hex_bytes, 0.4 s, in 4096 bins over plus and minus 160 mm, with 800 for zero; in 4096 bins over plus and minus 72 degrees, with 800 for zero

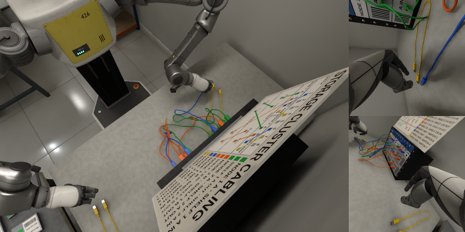R -325 749 -3, 25 97 4, 97 -25 -5, 8, tips 16 34 134, 17 68 135, 7 47 80, -11 43 71. L 164 862 538, 40 71 58, -83 1 56, 9, tips 16 -33 134, 16 -68 135, 7 -47 80, -11 -43 71. Base. Camera 941, -1 93 38, 100 1 0

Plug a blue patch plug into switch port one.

800800800800800800EBF8008008008008008008008008008008008008058118427E57F77E4EAF800800800800800800800800800800800800800800800
